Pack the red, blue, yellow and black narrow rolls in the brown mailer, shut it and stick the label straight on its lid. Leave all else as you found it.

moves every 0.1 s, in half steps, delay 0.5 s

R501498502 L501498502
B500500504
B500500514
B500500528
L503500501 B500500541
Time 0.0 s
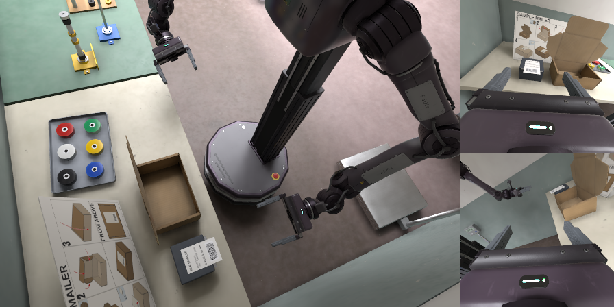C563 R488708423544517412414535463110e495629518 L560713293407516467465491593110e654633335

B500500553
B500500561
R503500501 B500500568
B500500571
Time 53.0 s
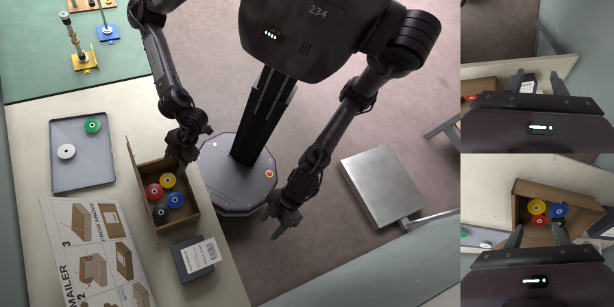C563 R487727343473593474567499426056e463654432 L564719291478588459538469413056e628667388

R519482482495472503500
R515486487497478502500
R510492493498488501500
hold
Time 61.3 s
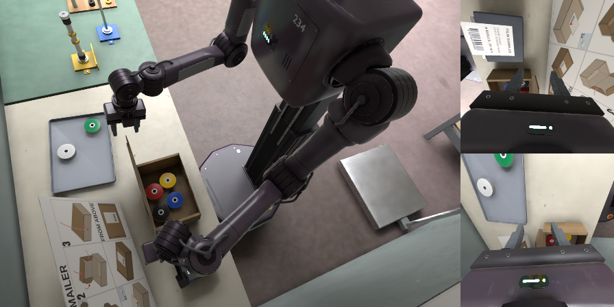C563 R447715364486598489591517538056e527671424 L485715273483598499408483463056e563666315

hold
R501498502500498500460 L500498500500500500460
R503498501500498500460 L501498502500500500460
R504500502500500500460 L502498503500500500460
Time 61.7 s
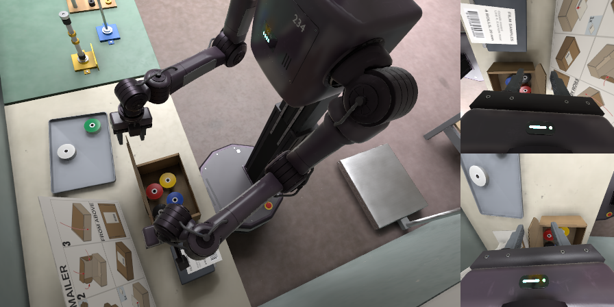C563 R453715358486598489591517539056e527671425 L484715281482598498408483464056e565668320

L502498503500500500460
R501498502 L501498502500500500463
hold
hold
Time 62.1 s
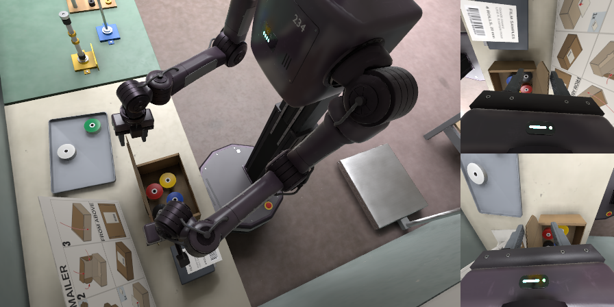C563 R454715357486598489590517539056e527671425 L485715283482598498408483465056e566668321

R501498502500500500460
R501498502500500500466
hold
hold
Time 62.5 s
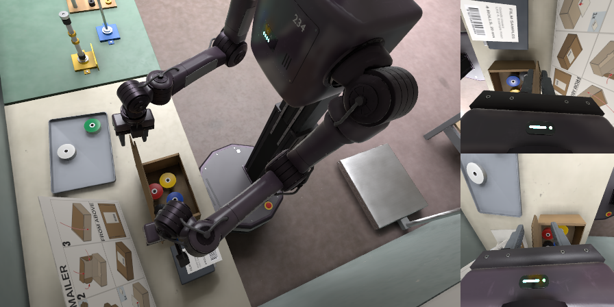C563 R454715357486598489590517539056e527671425 L485715283482598498408483465009e565668321

hold
hold
R504500502497508499500 L507498503500492500500
R509500503496518498500 L511500505501482502500
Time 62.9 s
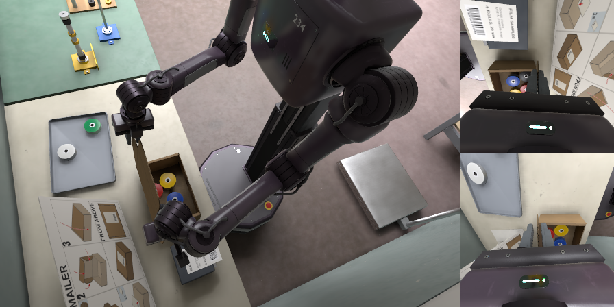C563 R454715357486598489590517539016e527671425 L484715283483598498408483465002e565668321

R513502506494528499500 L513500508502474503500
R516502506494534499500 L514502510504468502500
R518502505493536497500 L515502512505464504500
R519502504493536497500 L515502512507462503500
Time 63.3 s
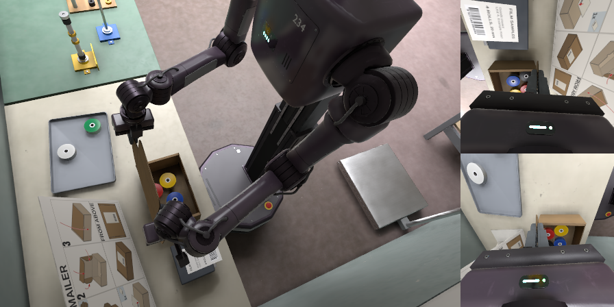C563 R454715357486598489590517539002e527671425 L485715283483598498408483465002e565668321

R518502502493536497500 L513502513506464501500
R517502501495536496500 L512502514506464501500
R519502499495536496500 L513502515506464501500
R519502499493536497500 L511502517507464503500
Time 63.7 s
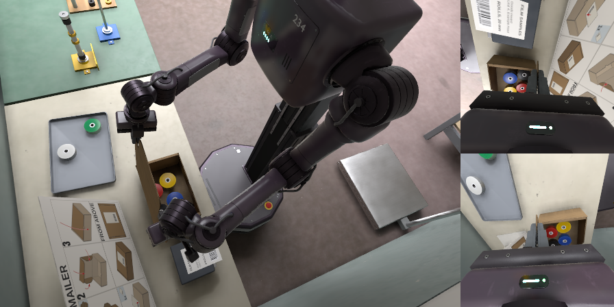C563 R457716358485598489596517520002e529671427 L487716284481598498416483448002e569669323

R518500498493536497500 L511502517505464504500
R518500495493536497500 L509500518506464501500
R517500493495536496500 L507500517506464501500
R516500494493536497500 L507500517507464503500
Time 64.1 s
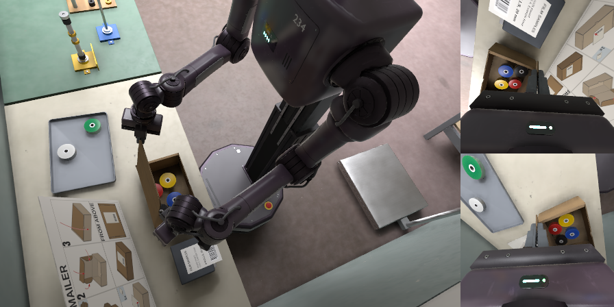C563 R460716358484598489599515493002e530672430 L490716287480598497435484426002e574671327

R517500493493536497500 L505500518505464504500
R516500492493536497500 L505500518505466504500
R515500490493536497500 L503500519507466503500
R515500490495536496500 L503500519507464503500
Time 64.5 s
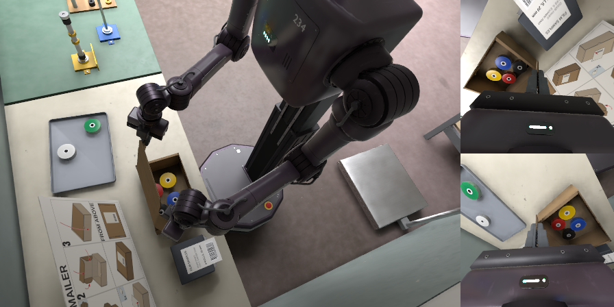C563 R464717357482598489593513465002e530672431 L492717290480598495458487410002e580672329

R514500488495534496500 L502500521507464503500
R514500488494536499500e488496479 L501500519505466504500
R511498488494536499500e487496477 L499500520505466504500
R510498486495534496500e488498479 L498500518507464503500
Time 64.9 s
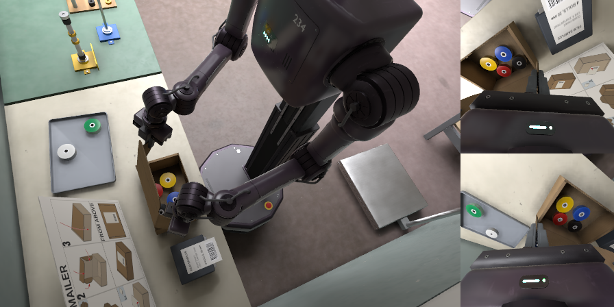C563 R467717355481598489579509440002e529672432 L493717293479598494485491402002e585672330

R508498487495532496500e488498482 L497500517507468503500
R508498490496528498500e491498482 L496500515504474502500
R506498494497518499500e493498486 L498500511504484502500
L502500506501494502500
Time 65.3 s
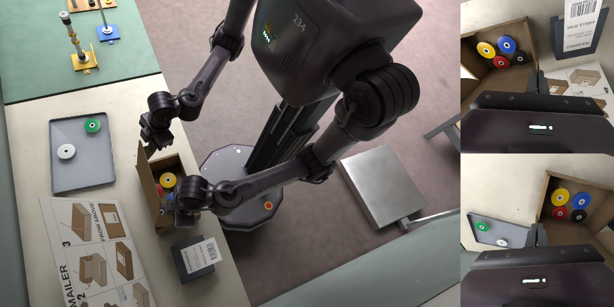C563 R470717353480598491559505420002e526671430 L493717297479598492513495401002e588672329

R503498501
hold
hold
R507504503497500507500 L506504506497500507500
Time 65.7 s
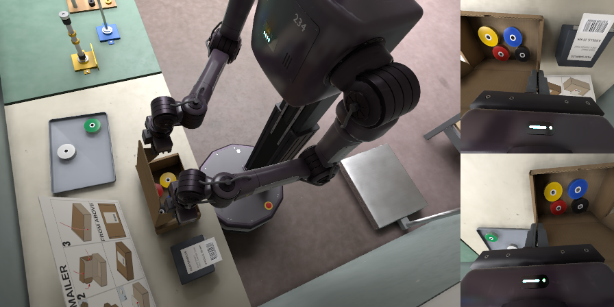C563 R471717350480598492538500407002e523670426 L492718300480598491537499407002e590671328

R514512507492500517500 L513512508492500517500
R521518510491500526500 L521518510489500527500
R525524512488500529500 L524522510487500531500e589472428
R524528510488500532500 L522526512486500533500e580462418
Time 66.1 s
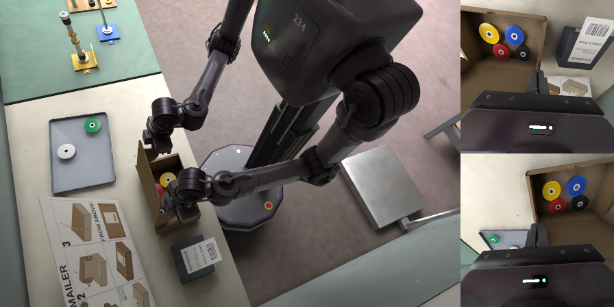C563 R471718350479597492535500406002e523670426 L492718301480597491540500408002e590671328

R521530510486500533500 L519530511486500533500e561458423
R517532510486500533500 L518530512485502532500e541466451
R514532510486500533500 L517532510485502532500
R514534510486500533500 L514534510485500532500
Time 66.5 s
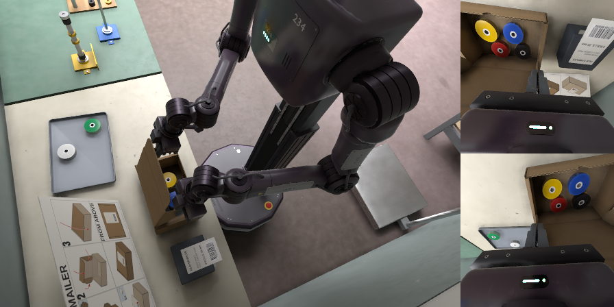C563 R474720351465593486535499406002e532672430 L495721302465593485540500409002e601669321

R513534508485500532500 L514534510485500532500
R512530507487500528500 L512530507487500528500
R508526504490500524518 L509526506490500524518
R505518504494500516500 L505518504494500516500
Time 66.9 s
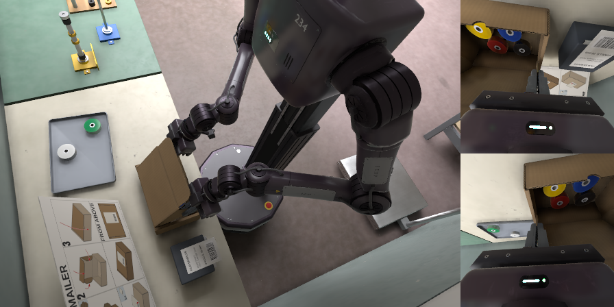C563 R479727352442578476536498407002e546670440 L499727303443578475540501408002e615661305

L502508503497500507500
R501502502
hold
hold
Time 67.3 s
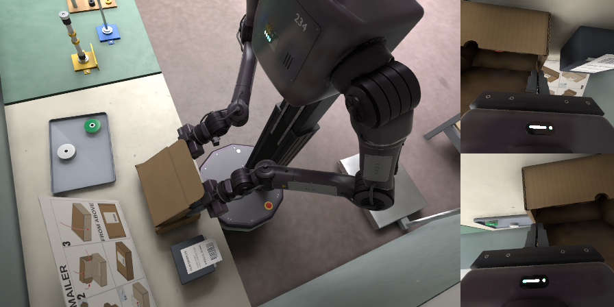C563 R481733353427561470536497407002e548669444 L501733305427561469540501408002e619660308

hold
R512490507 L511490505
R529478514 L526480514
R547464524499498503500 L547464519499502498500
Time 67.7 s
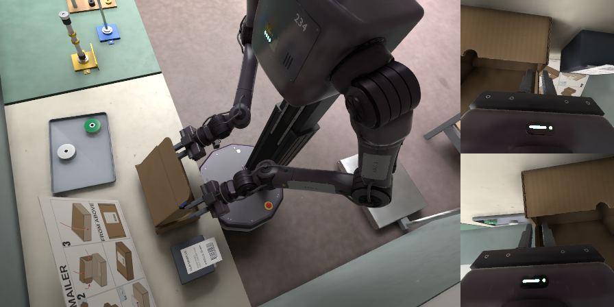C563 R481736353423555468537497407020e549669443 L502736305423554467540501408020e619661310

R562450531501492504520 L564450520498506497500
R552448530503484508500 L554450498497514495500
R527452525502474513500 L527460465494524492500
R508460519503468515500e455478576 L502470446493532490500e502434400
R498466516503466515500 L490474439492534488500e489430401
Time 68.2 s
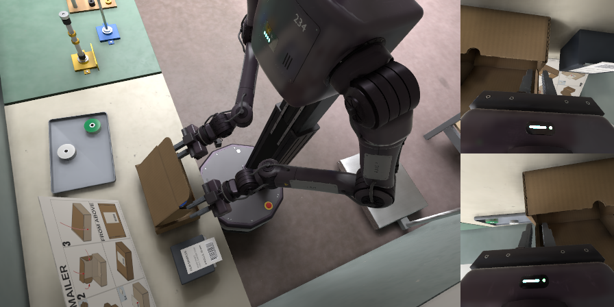C563 R484734355423555468537497407020e550669445 L504734306423555467540501408020e621660309

R496470515503466515500 L485478442492532488500e482436416
R497468517504466517500 L484482451492532488540
R501466516504466517500 L476486461492534488540
R503468515503466515500 L469488465492534488540
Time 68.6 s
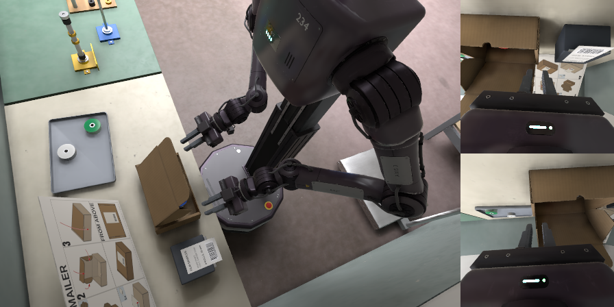C563 R494724360424552462545500411020e552664459 L515725306422556472532498405020e630648298

R502470511503466515500 L464492471492534488540
R502468506504466517500 L456496477492532488500
R500468500504466517500 L450500483492532488500
R502468496503466515500 L446502488492534488500
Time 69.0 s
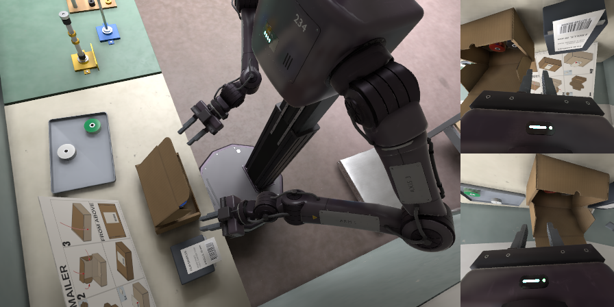C563 R494716364432544442568511428040e540658474 L512719292423563490504490401020e627634280

R503468491503466515500 L443504490489534488500
R504468488503466515500 L443504490489532488500
R502468482503466515500 L442504493492532488500
R502468477503466515500 L443504495492534488500
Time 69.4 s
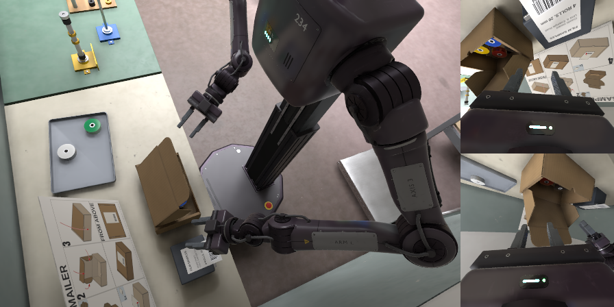C563 R495710366442540429581520445040e528649484 L505718286427568504481485403060e619632273

R503470472504466517500 L442506500491534487500
R504468466504466517500 L440506507491532487500
R504468463503466515500 L436508523492532488500
R504468459503466515500 L435512539492530488500
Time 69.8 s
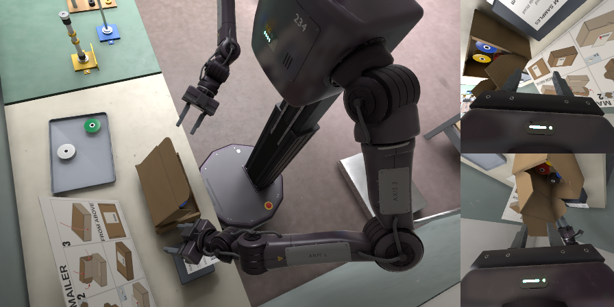C563 R495702363460536416590533472040e517641488 L490719282437576517453481414066e604639272

R504468456503466515500 L437514557492528491500
R504468456503466515500 L444516574493524493500
R503472462504470514500 L451516586493518493500
R504476466503474512500 L455516591494514494500
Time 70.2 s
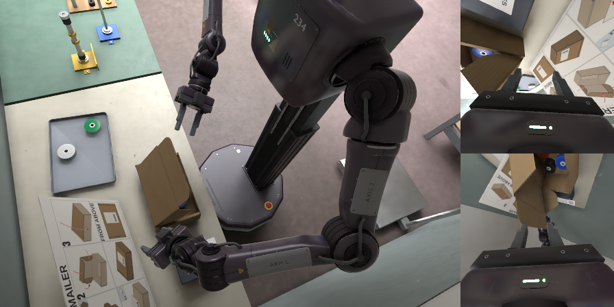C563 R495695357479535409589545496040e509637488 L477721282450583527431481430066e583643272

R504484478503482508500 L458518591497512495500
L458516588497512495500
R503496501500498500500 L465512574496510498500
R503498501 L476508554497508499500
